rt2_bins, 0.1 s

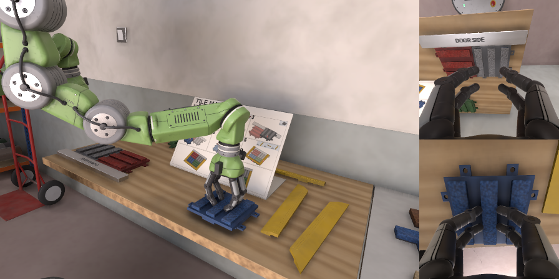R 382 -534 821, 0 0 -100, -3 -100 0, 24, tips 19 -19 147, 18 21 146, -18 21 146, -18 -19 146. L 369 117 966, 19 -5 -98, 7 100 -4, 35, tips 18 26 147, 18 -25 146, -18 -26 146, -18 26 146. Base. Camera -218 -864 1227, 80 52 -31, 56 -82 6

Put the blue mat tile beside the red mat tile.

0 128 130 134 128 128 128 237 128 128 128 128 128 128 128 128 128 128 128 128 128 128 128 128 128 128 184 128 128 128 128 128 128 128 128 128 128 128 128 128 128 128
